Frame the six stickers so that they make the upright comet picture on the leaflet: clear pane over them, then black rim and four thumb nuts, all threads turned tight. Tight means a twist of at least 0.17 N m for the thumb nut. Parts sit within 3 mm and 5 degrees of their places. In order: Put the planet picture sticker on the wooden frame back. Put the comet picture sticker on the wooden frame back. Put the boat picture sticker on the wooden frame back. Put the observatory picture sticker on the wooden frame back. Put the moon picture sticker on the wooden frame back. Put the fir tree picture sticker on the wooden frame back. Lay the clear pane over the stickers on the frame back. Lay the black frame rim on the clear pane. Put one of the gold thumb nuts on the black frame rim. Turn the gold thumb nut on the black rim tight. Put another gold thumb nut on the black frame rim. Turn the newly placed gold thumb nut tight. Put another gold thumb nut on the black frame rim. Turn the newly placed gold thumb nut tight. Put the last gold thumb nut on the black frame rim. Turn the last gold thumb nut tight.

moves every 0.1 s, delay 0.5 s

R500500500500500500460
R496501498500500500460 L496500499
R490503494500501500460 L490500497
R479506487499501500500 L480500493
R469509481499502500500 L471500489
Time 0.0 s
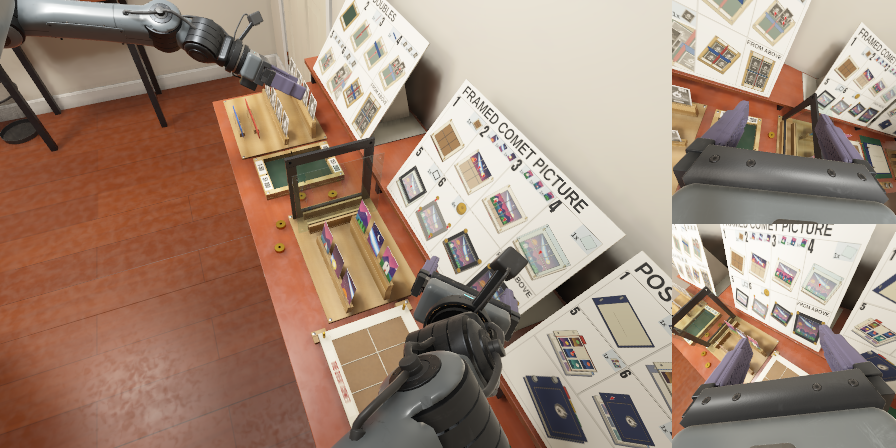C552 R546624320536558573588505452094e465564222 L479633451585553503525466409094e347582431

R461512477499502500460 L471501488
R457513475499502499470 L479501492
R457512474499502499500 L490499496
R457513474499503500500
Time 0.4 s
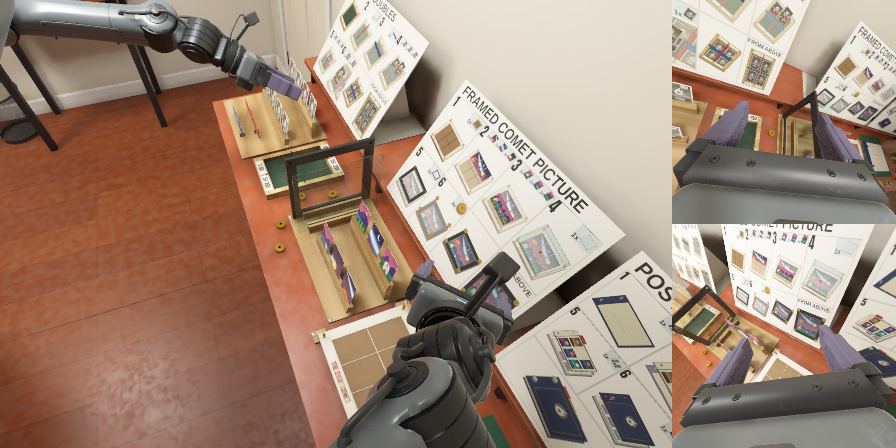C552 R541626318537559572587505451079e462562219 L474633450585553503525466409094e343580430

R458513475499503499500 L500500500
R457513475499502499500e485477487
R456513474499502500500
R455513473499503500500
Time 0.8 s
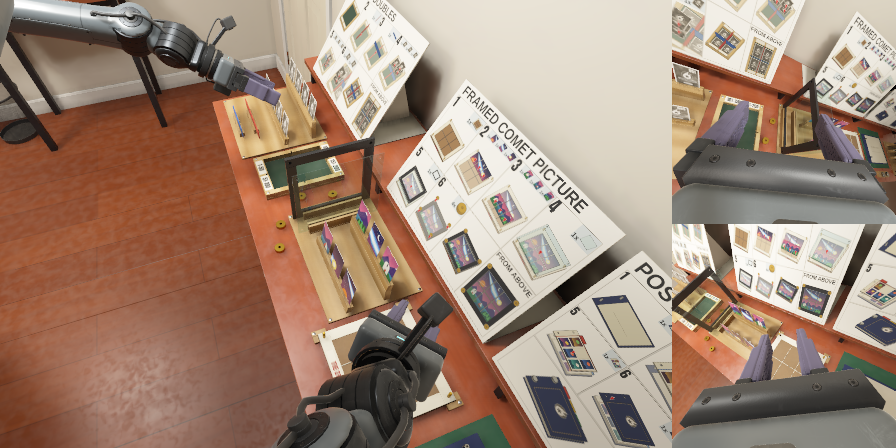C552 R523631306540560570586503449034e452552208 L464633446584553503525466409094e335575427

R457514474499503499500
R460513477499502499500
R468510482499502500500e498492497
R479506487e504496500
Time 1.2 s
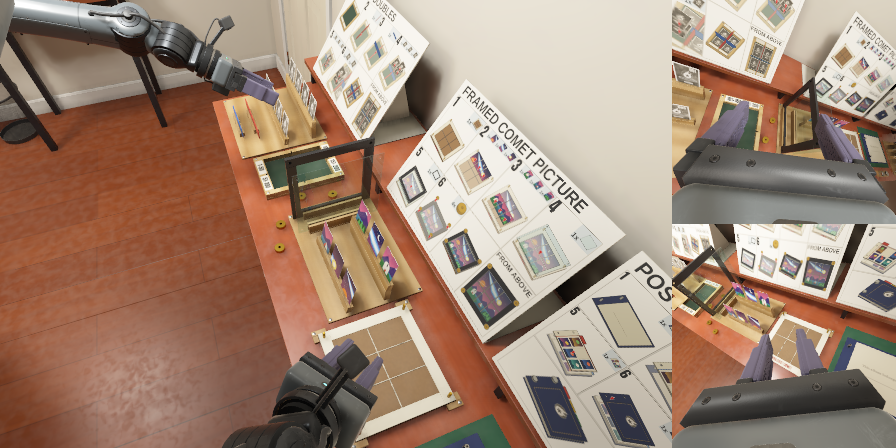C552 R503637295543561567584502445034e446541202 L464633446585553503525466409094e335575427

R489503493e504499501
hold
hold
hold
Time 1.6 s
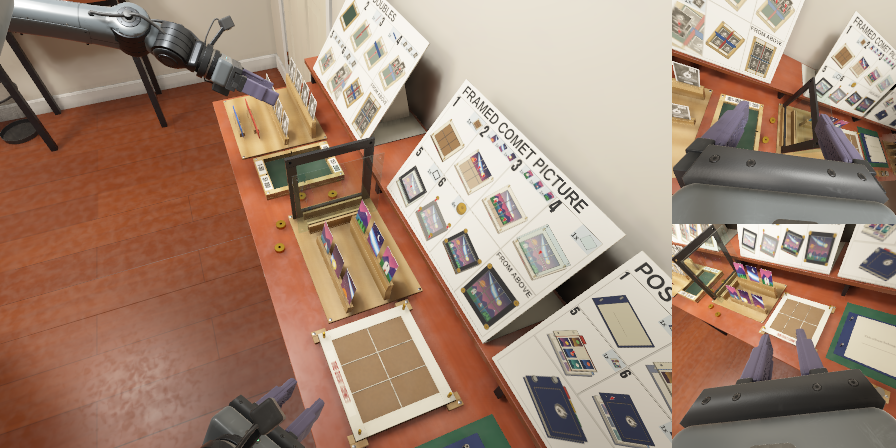C552 R486642284545562564582500442034e443536200 L464633446585553503525466409094e335575427

B500501505
B501502516
R500500500 B503504532
B505507547
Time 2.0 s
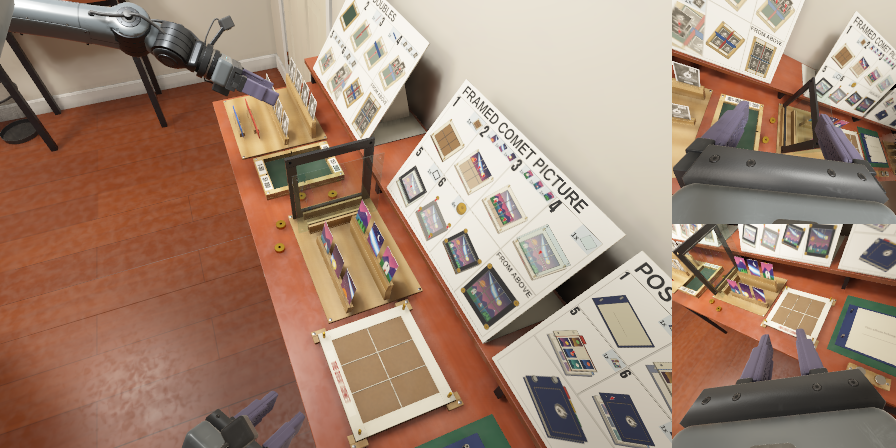C552 R483643283546562564581500442034e444535200 L464633446585553503525466409094e335575427

B505509558
B505509564
B505509567
B506509566
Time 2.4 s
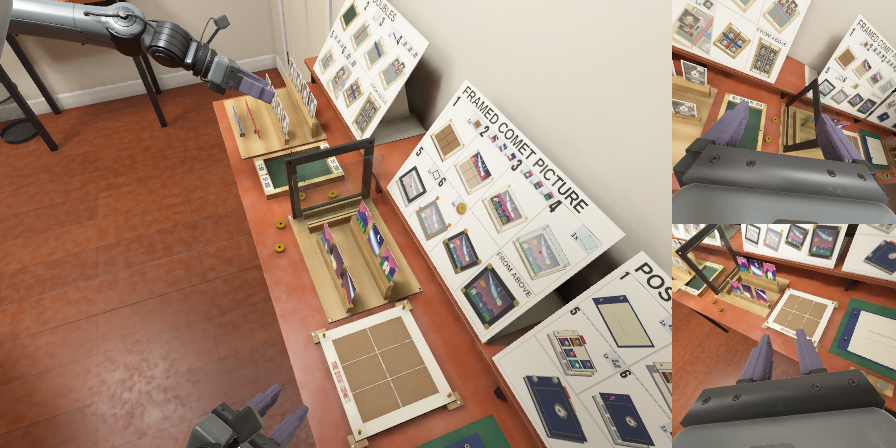C552 R485643286543562566583500445034e447535201 L461633449584553506528466410094e333575426

B505509560
B504507551
B503505539
B502503524
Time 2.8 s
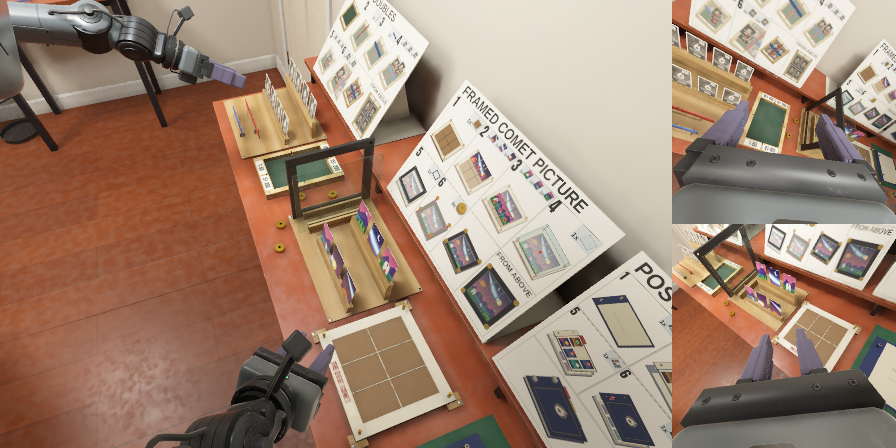C552 R494643310529562573593500463034e476535220 L436633464581553523546466418094e315575414

B501502509
hold
hold
hold
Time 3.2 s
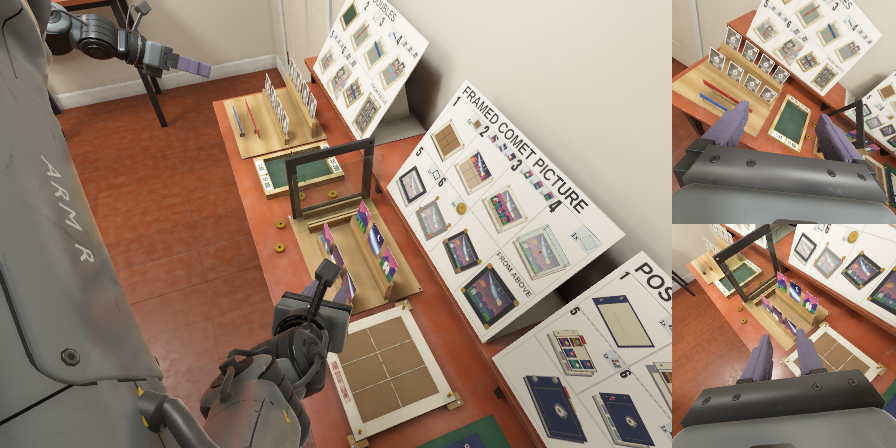C552 R497643330517562577598500479034e494535238 L415633473576553536559466427094e304575404

hold
hold
R500502500 L500502500
R500508500e500508500 L500508500e500508500
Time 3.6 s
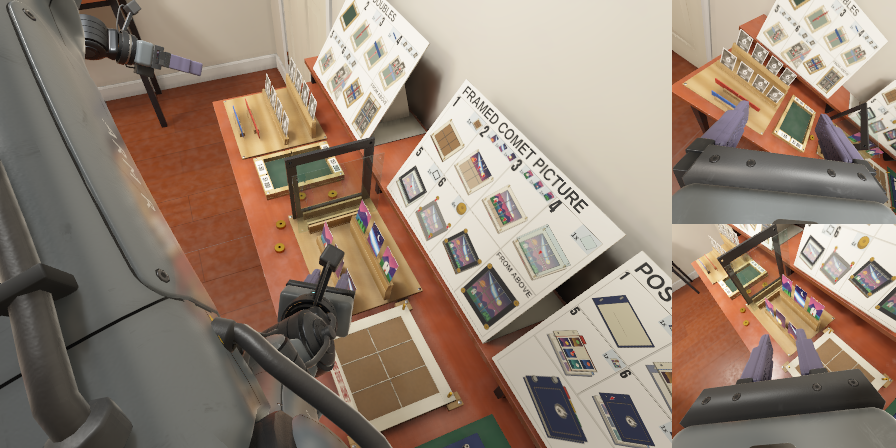C552 R497643332515562577598500480034e496535240 L413633473576553537560466427094e303575403

R500515500e501515500 L500515500e500516500
R500521500e500521500 L500521500e500521500
R500525500e496525499 L500525500e501522500
R500525500e496525499 L500525500e501522500
R500520500e500521500 L500521500e500520500
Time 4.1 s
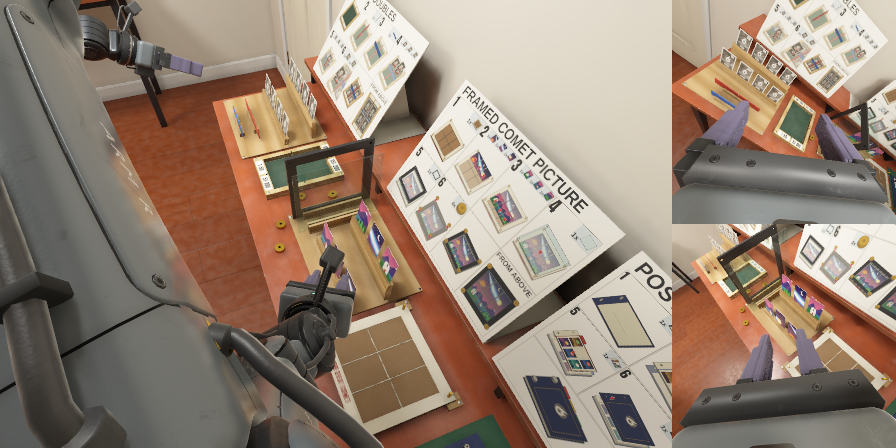C552 R497644332515562577598500480034e495536240 L414635473576553537560466427094e303576403

R500520500e500520500 L500520500e500520500
R500519500e501520500 L500519500e500520500
R500520501e501520500 L499520500e500520500
R501520500e500520500 L500521500e500520500
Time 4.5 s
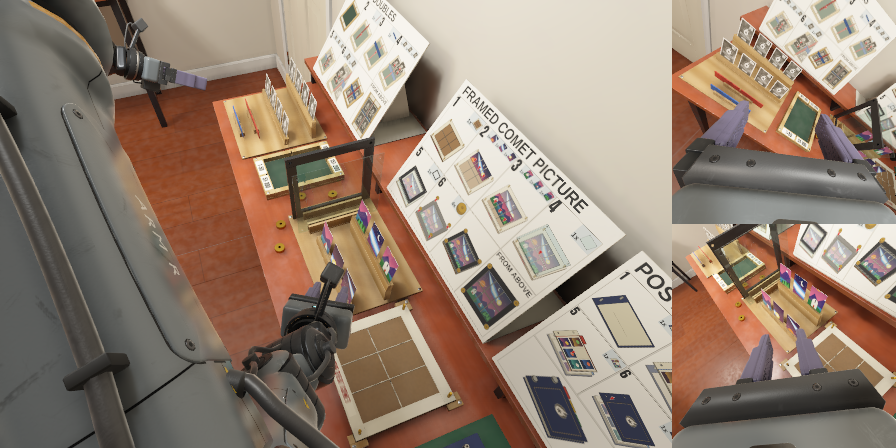C552 R497655332515562577598500480034e494547240 L413646473576553537560466427094e303586403

R500520500e500520500 L500520500e500520500
R500516500e503516501 L500516500e499519500
R500509500e506509502 L500509500e498514500
R500503500
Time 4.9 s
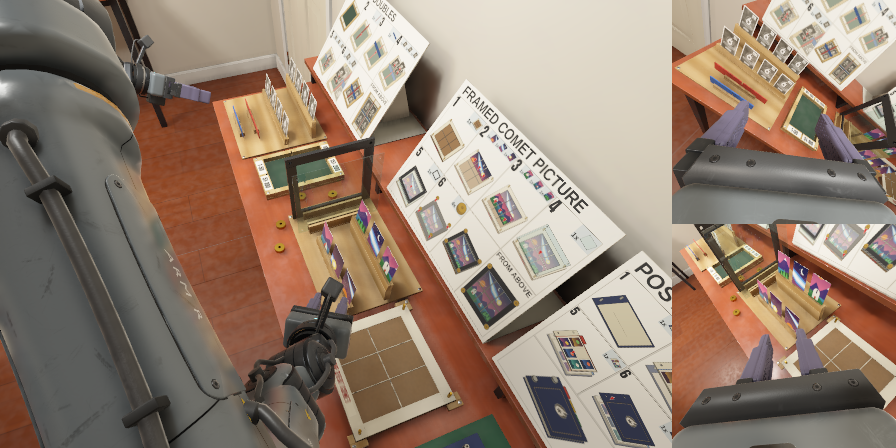C552 R497664332515562577598500480034e494556240 L413654473576553537560466427094e303595403

hold
hold
L500501500
hold
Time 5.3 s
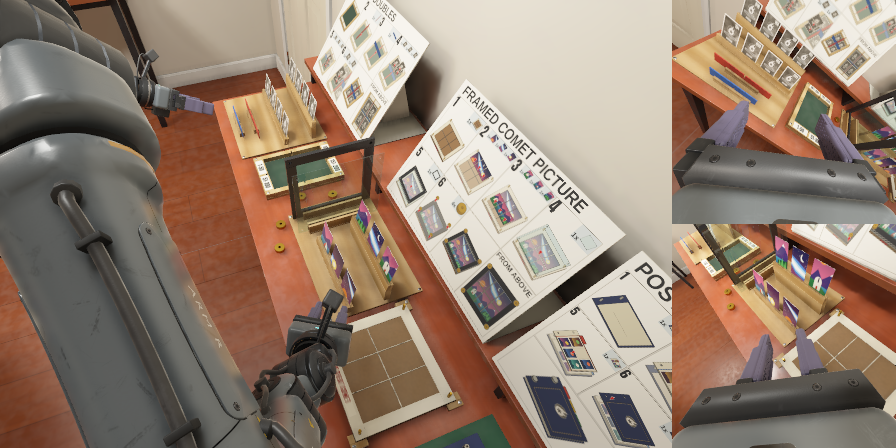C552 R497671332515562577598500480034e496563240 L413661473576553538560466428094e303603403

R501502501501499501492
R504504503504497502500
R508507507507493503500
R512512511512488506500
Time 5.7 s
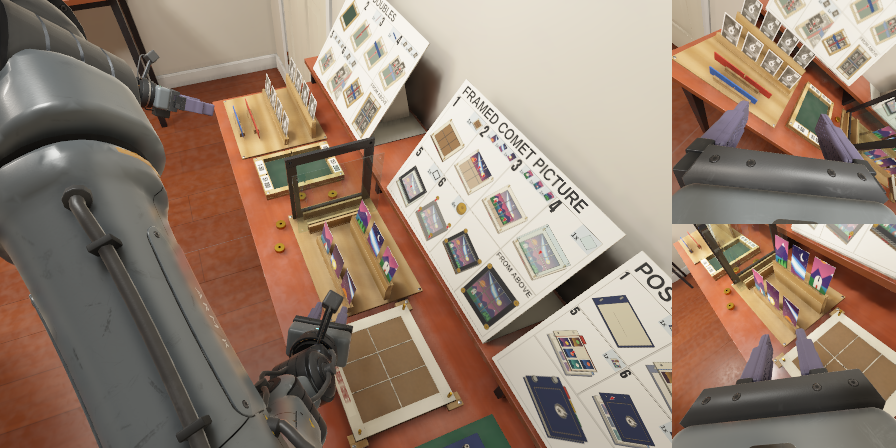C552 R497671332515562577598500480034e496563240 L413661473576553537560466427094e303603403

R515515514515485508500 L500500500
R517516514517484509500
R517516514517484509500
R515515513515485508500
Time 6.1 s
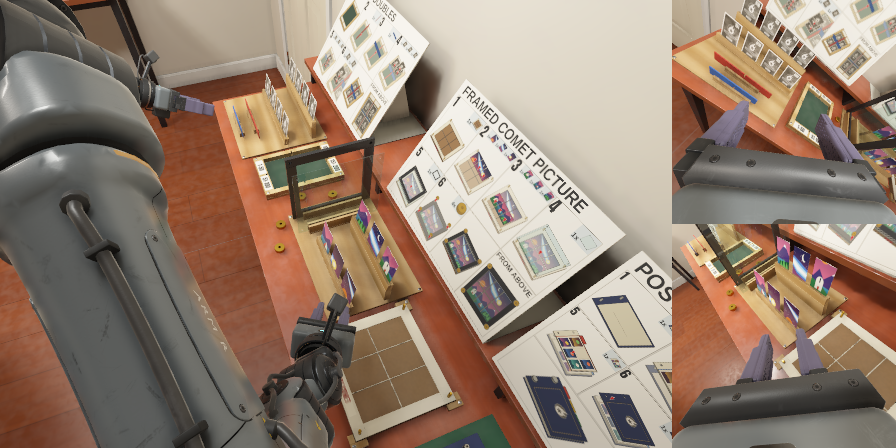C552 R499673333509557581599504486034e495566240 L413661473576553537560466428094e303603403

R513513513514487507500
R509512514511489505500
R504512516508492504500
R499511517505495502500
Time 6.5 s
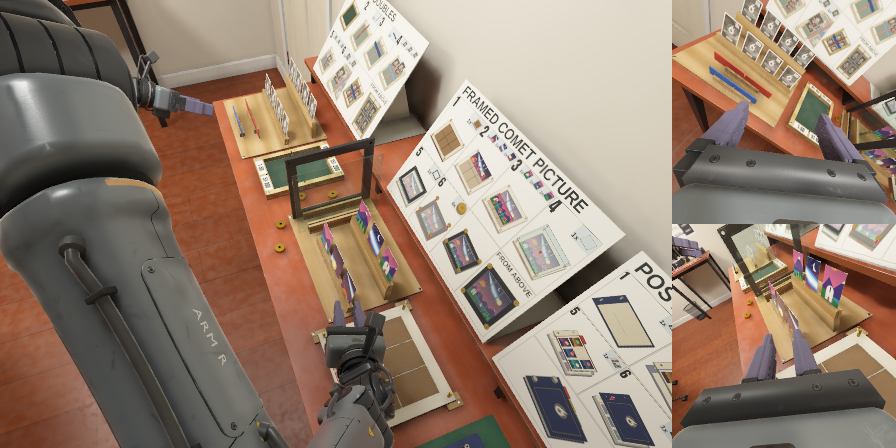C552 R505679339486538591598516508026e492578244 L413661473576553538560466428094e303603402

R494510516502498501500
R494508511
R496505506
R498502503500499500500
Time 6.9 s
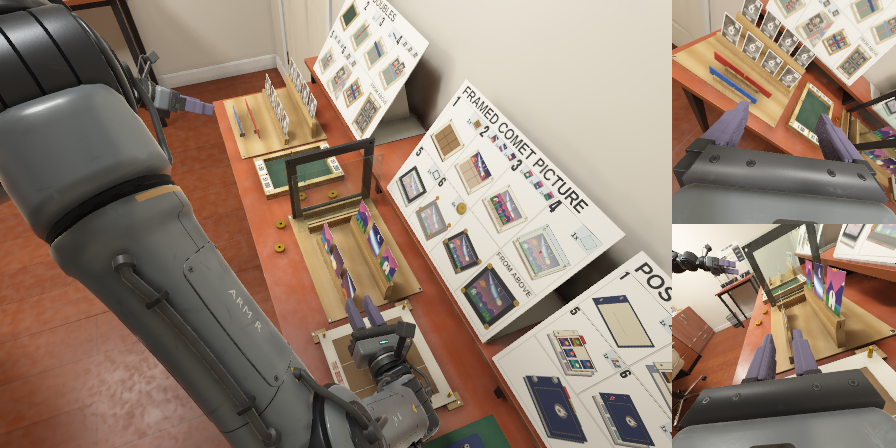C552 R510685346465516592592522531026e497598265 L414661473576553538560466428094e303603402

hold
hold
hold
hold
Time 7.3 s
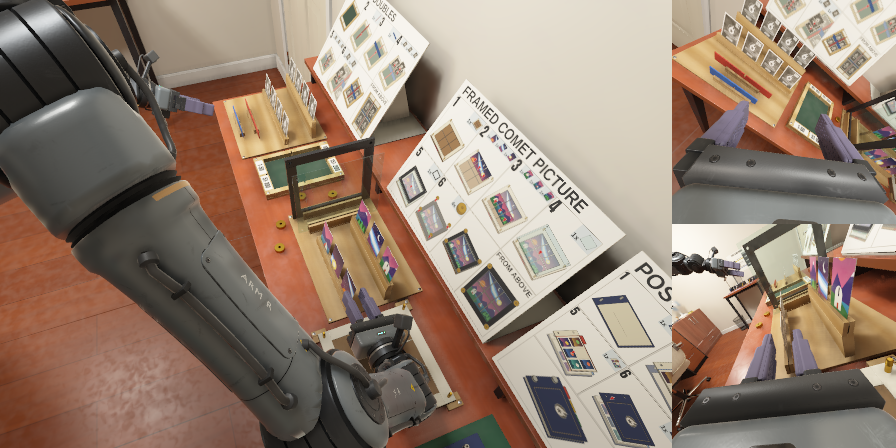C552 R508689351463514592592522533026e497602271 L413661473576553538560466428094e303603402

hold
hold
R500500499500501500474
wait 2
R501500500
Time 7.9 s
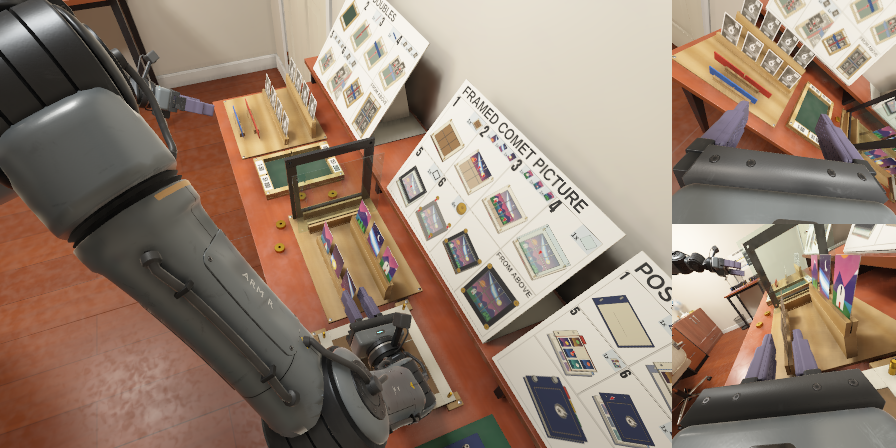C552 R508689351462513592591522534026e498602272 L413661473576553537560466427094e303603403

hold
hold
hold
R500497501
R501493501
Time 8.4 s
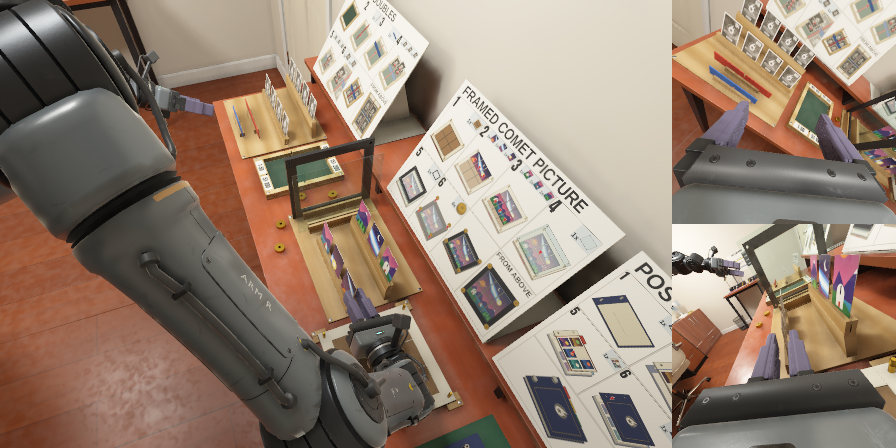C552 R508689351463513592592522534002e497602271 L413661473576553537560466427094e303603403

R504488500499500501500
R506484499497502502500
R508486497493505506500
R509491494489508511500
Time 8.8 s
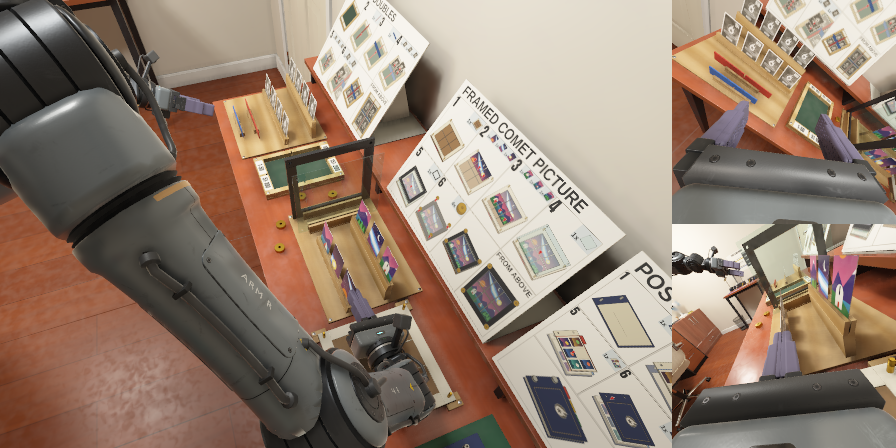C552 R508688351463513592592522534000e497601271 L413661473576553537560466427094e303603403

R511495492486511514500e490490478
R513498490484512516500
R513499490483512516500
R513498490483513516500
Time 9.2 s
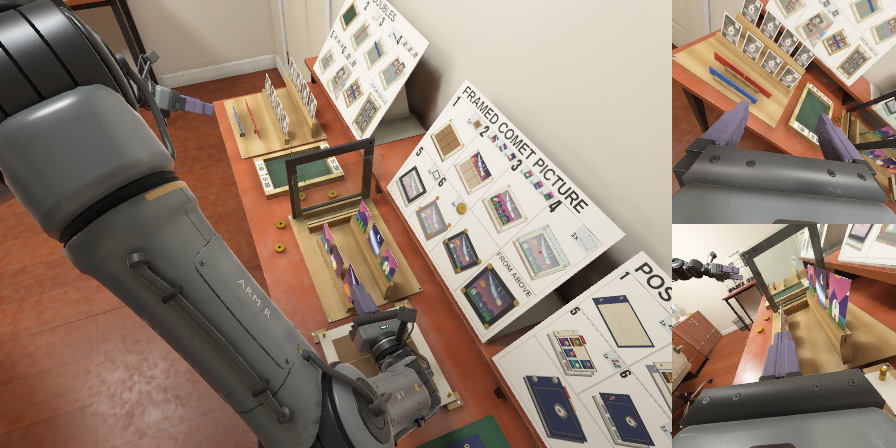C552 R510682351466517592592528529000e498596264 L413661473576553537560466427094e303603403

R512499490483513516500
R511500489483512516500
R512502489483513516500
R512504488483513517500
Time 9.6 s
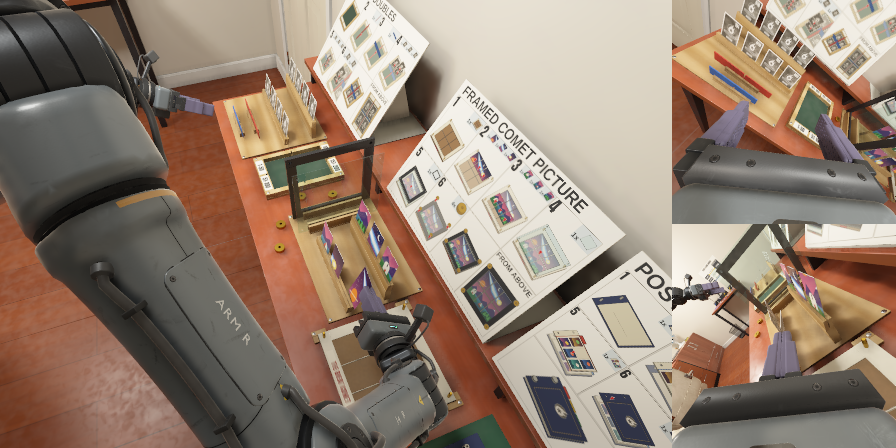C552 R516681347476533591585553503000e494591255 L413661473576553537560466427094e303603403

R511506488483513517500
R511506489483512516500
R511507489483512516500
R511507488483513516500
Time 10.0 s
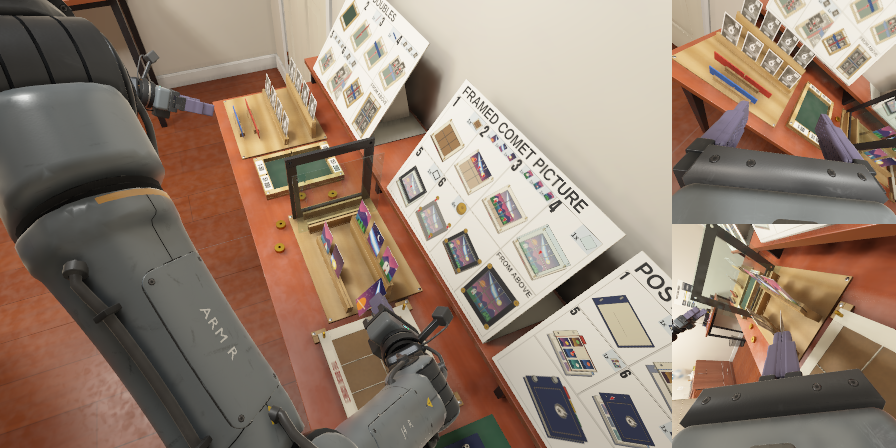C552 R521681342483551584567569471000e494585250 L413661473576553537560466427094e303603403

R510507488484512515500
R508508489485510514500
R505510493489508511500
R503511497493505507500
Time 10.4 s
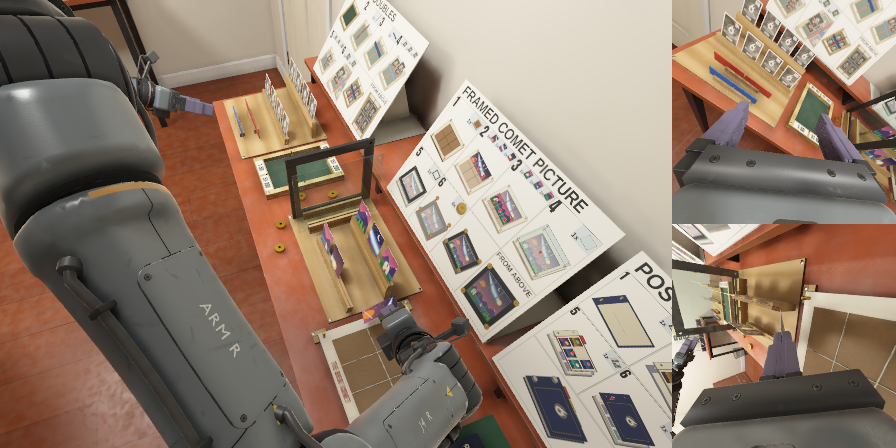C552 R525683338483566573544572446000e496582250 L413661473576553537560466427094e303603403

R500509498
R500505500499500501500
R500503499
hold
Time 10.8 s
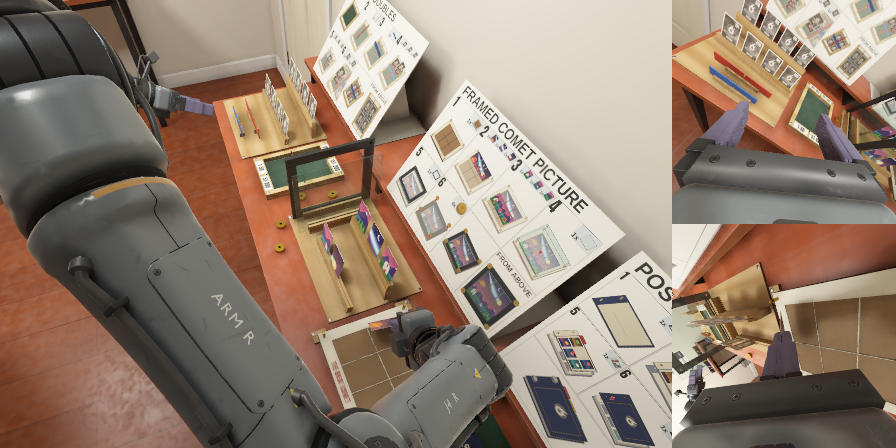C552 R529687333479577560517563424000e500582254 L414661473576553538560466428094e303603403

hold
R500502501
R501504501
R501504501
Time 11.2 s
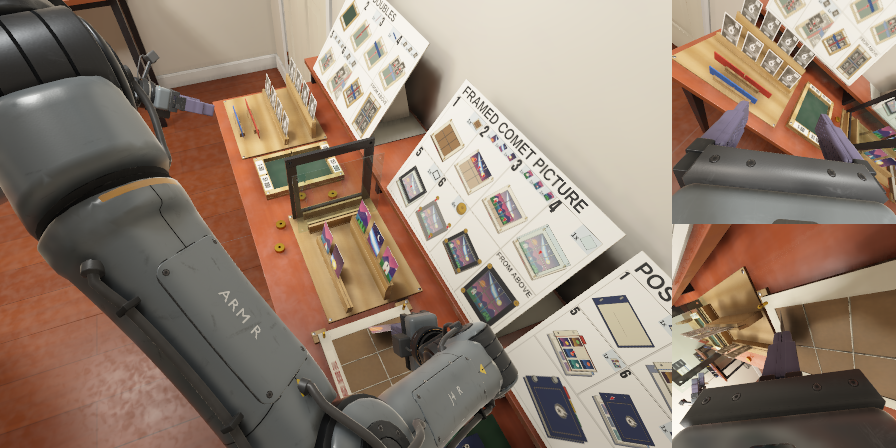C552 R530690332477579557512560421000e501586257 L413661473576553538560466428094e303603402

hold
R500501502500496499500
R500500504500491499500
R501500506500489500500
R502500505500490500500
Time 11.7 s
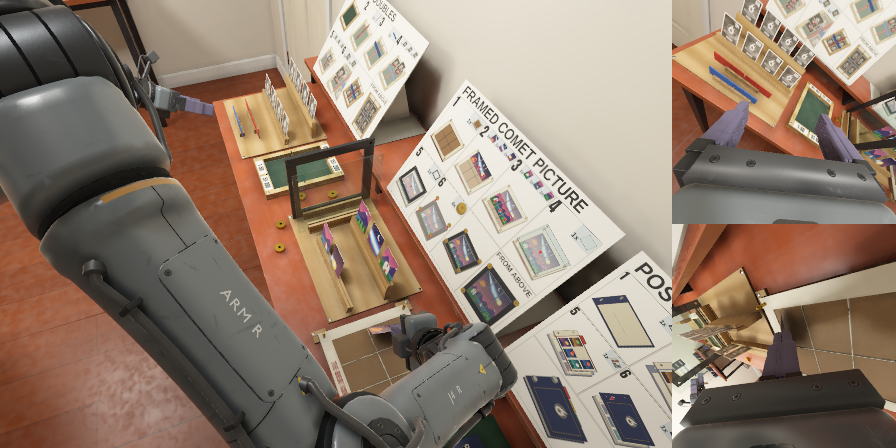C552 R530691332477579557512560421000e501586258 L413661473576553537560466427094e303603403

R501500504500492500500
R500500502500494500526
hold
R500500501500499500500
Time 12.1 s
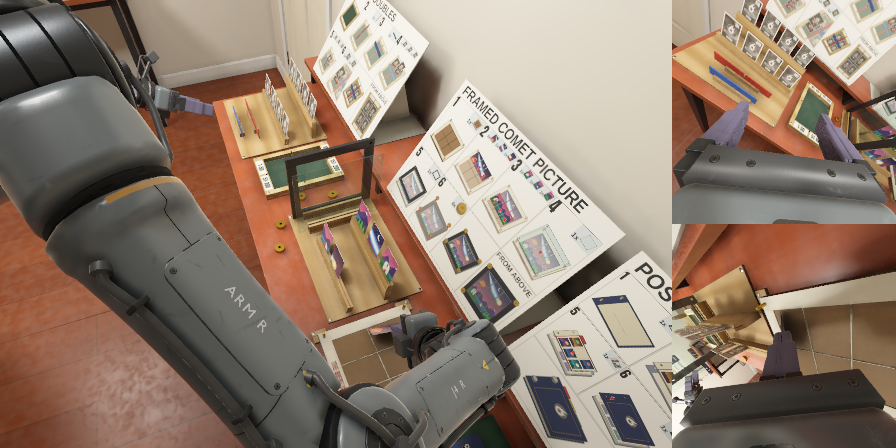C552 R530692333473579555519560422000e504588262 L413661473576553538560466427094e303603403

hold
hold
hold
R500500499
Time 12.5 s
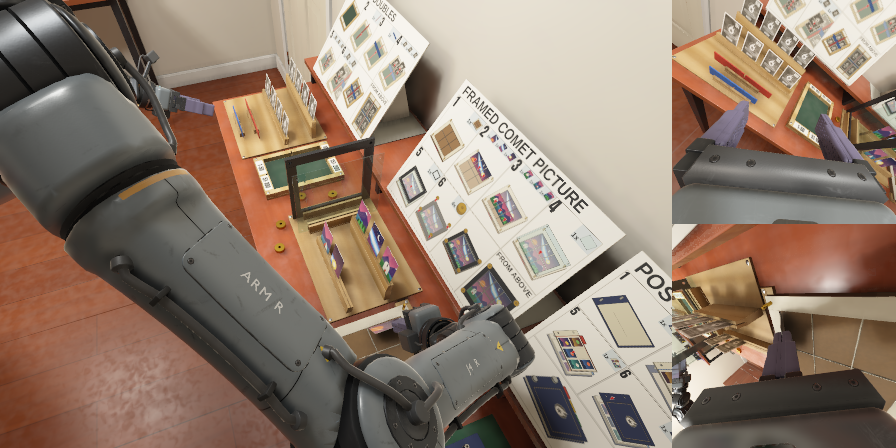C552 R530692335467579552527560425000e506588266 L413661473576553538560466428094e303603402

R500502498
R501505497
R501506498
R501505498
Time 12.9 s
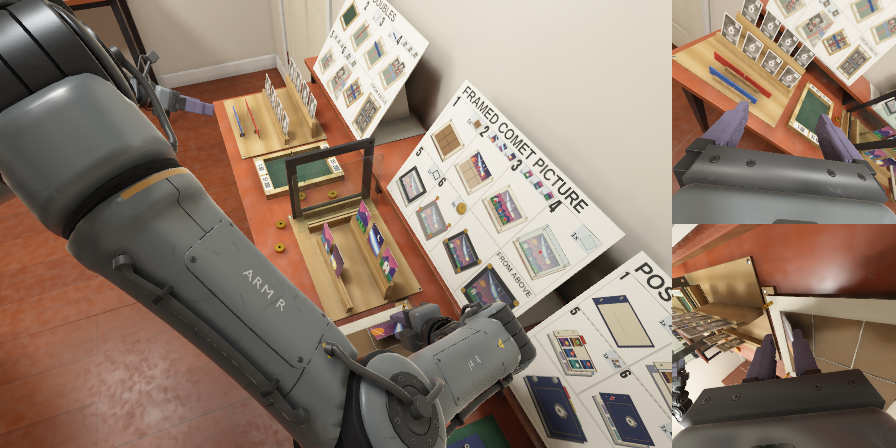C552 R530692335467579551528560425026e506589266 L413661473576553537560466427094e303603403

R500505499
R500505499
R501503498
R502500496
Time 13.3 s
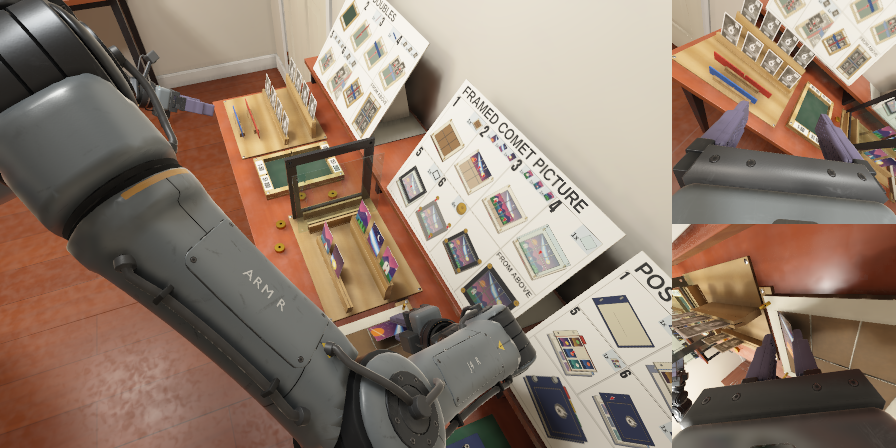C552 R531693334467579551528560425026e506589267 L413661473576553537560466427094e303603403

R503499493
R503499492
R502495495501499499500
R500491499503498497500
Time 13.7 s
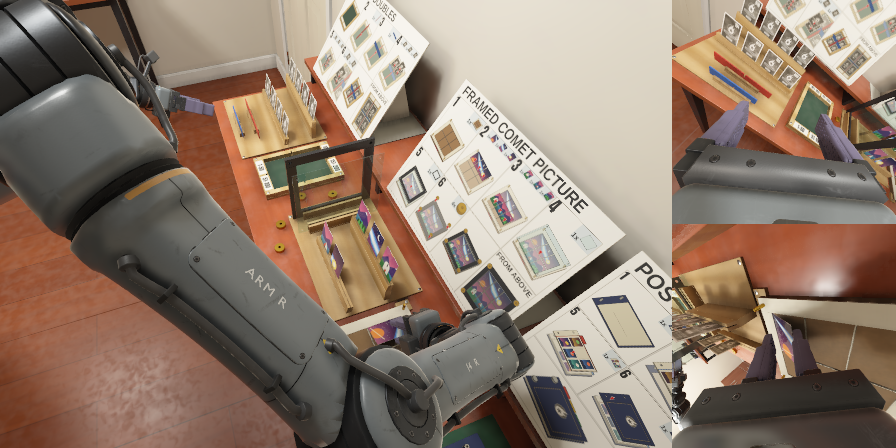C552 R531695334467579551528560425026e506590268 L413661473576553537560466427094e303603403

R498487504508496494500
R494485509512493491500
R489486514516491488500e488495481
R485488518519490486500
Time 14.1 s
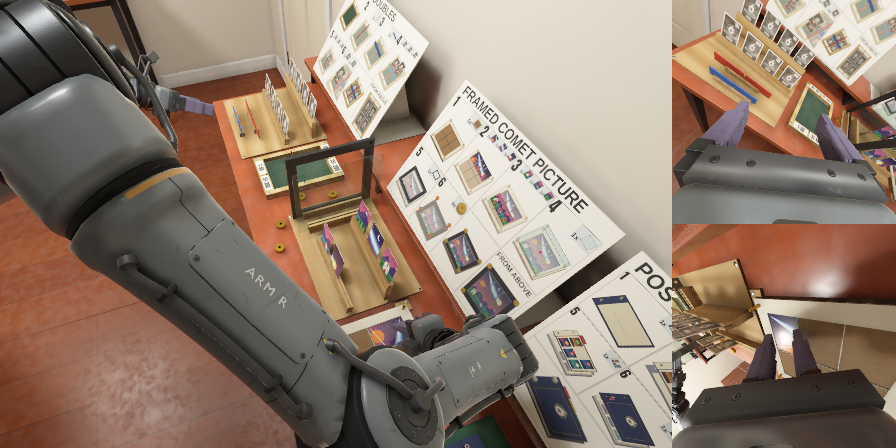C552 R532695331467579551528560425026e507589267 L413661473576553537560466427094e303603403

R483490520520490485500
R483490521521490484500
R483492521521489484500
R483493520520489484500
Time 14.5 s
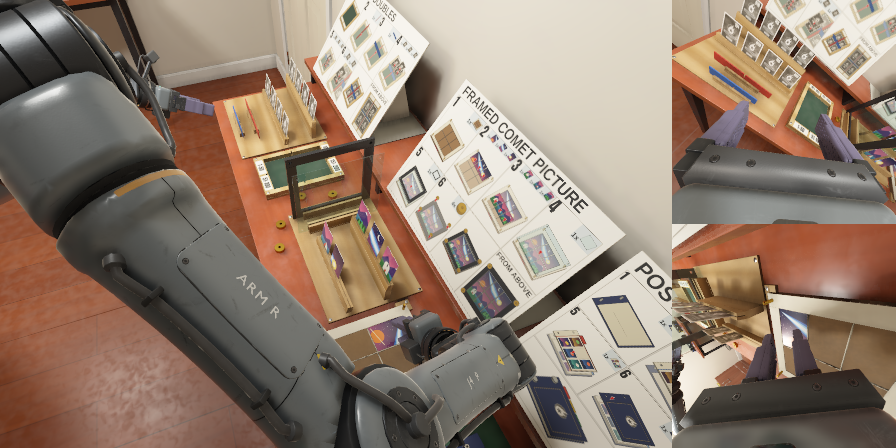C552 R530689334471575560541566437026e503585259 L413661473576553537560466427094e303603403

R483496519520490485500
R482499518520490486500
R483501518520490485500
R483502518520490485500
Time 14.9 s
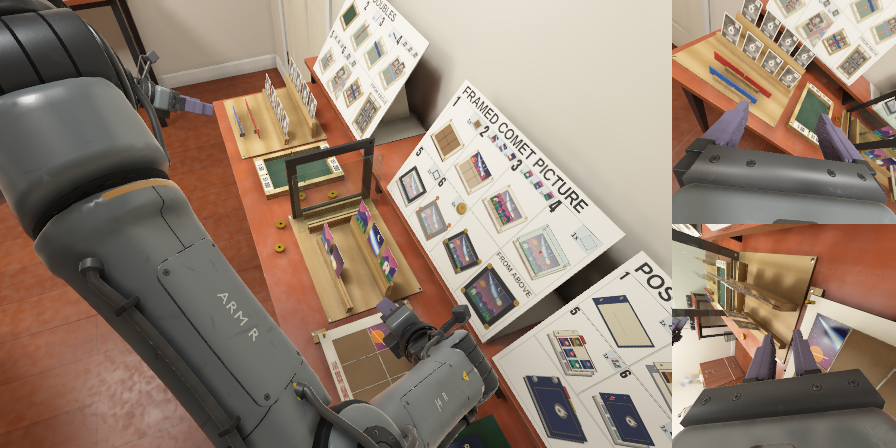C552 R523684342476560576565568467026e498587255 L413661473576553537560466427094e303603403

R482503518519489485500
R483503518519490485500
R485504518516492488500
R486507517511494491500
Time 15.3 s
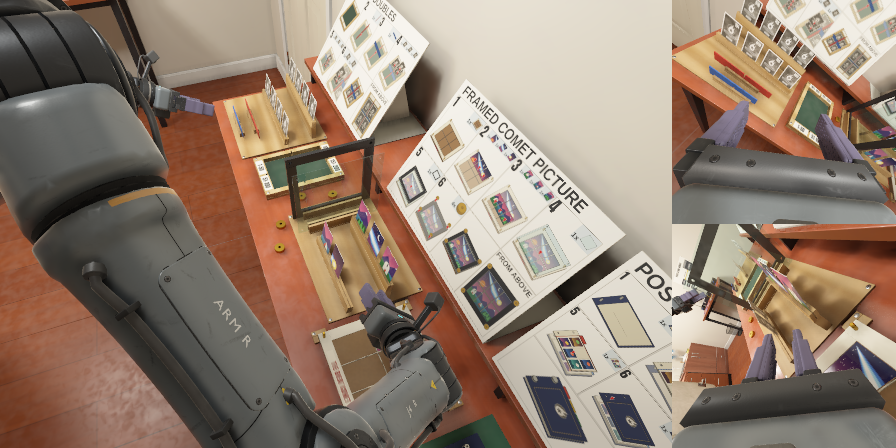C552 R515683351474540588583556499026e495593258 L413661473576553537560466428094e303603403

R488508517507496495500
R490508516504498497500
R493507512
R496505507
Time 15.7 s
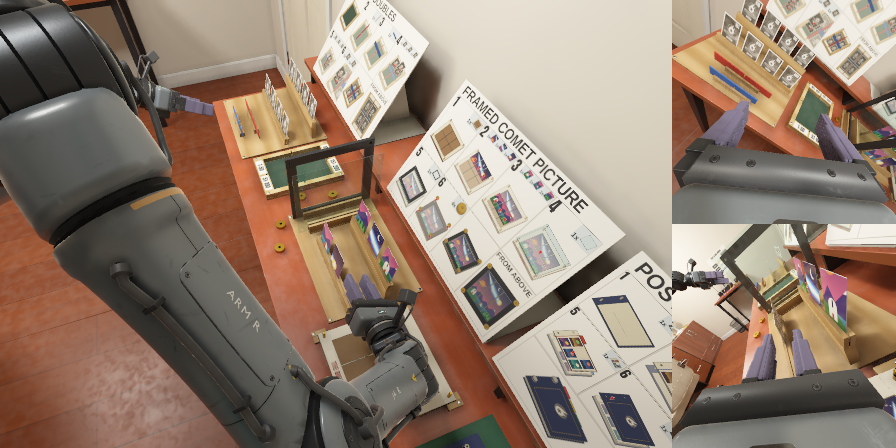C552 R507684359467520592591532526026e496601268 L413661473576553538560466428094e303603402

R499503503500499500500
R500501501
hold
hold
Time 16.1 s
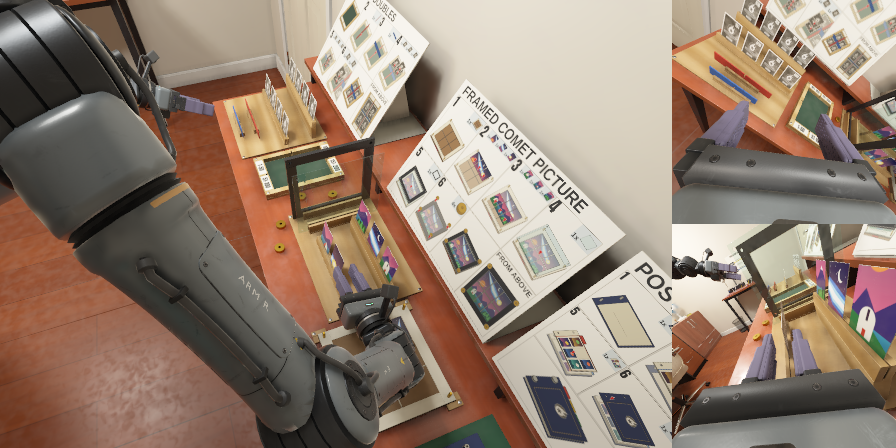C552 R502688366463513592592522533026e495605275 L413661473576553538560466428094e303603402

hold
hold
hold
R500500500500501499474
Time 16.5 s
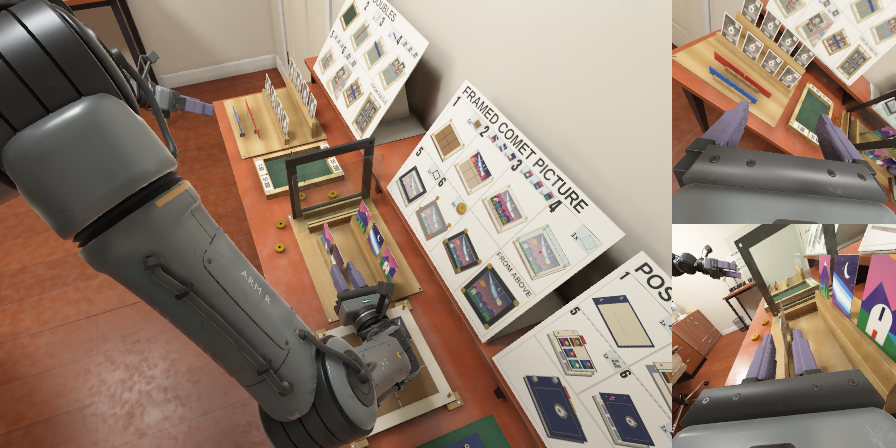C552 R502689367462513592591522534026e496606277 L413661473576553537560466427094e303603403

hold
R500500500500500500500
hold
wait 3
R500497500
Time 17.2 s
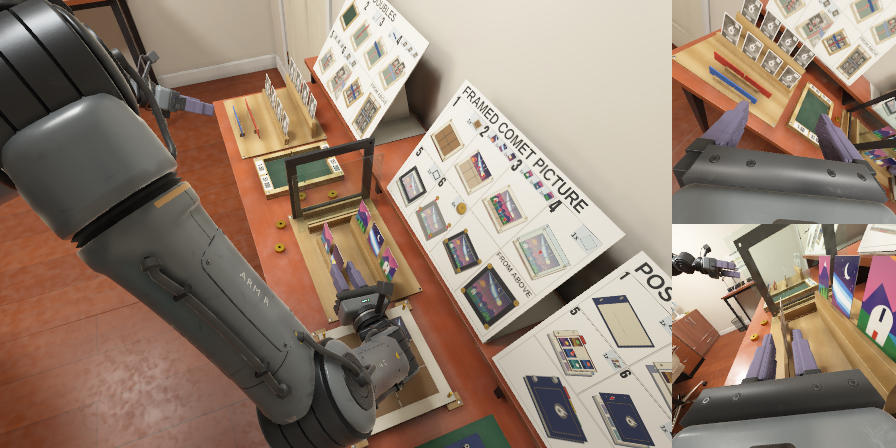C552 R502689367463514592592522533024e495606276 L413661473576553537560466427094e303603403

R501493500
R504488498499501501500
R507485496497502503500
R512486488493505507500
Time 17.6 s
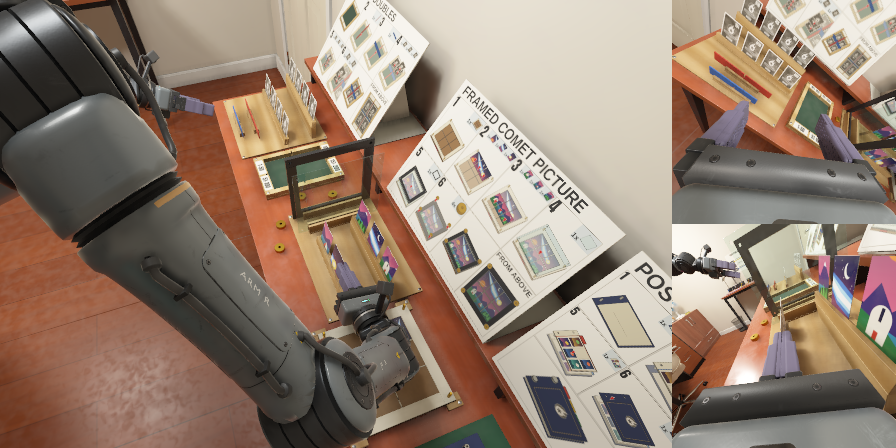C552 R502689367463513592592522534000e495606276 L413661473576553537560466427094e303603403

R516491479489508510500
R519495471486510514500
R521498468484512516500
R522499467483513516500
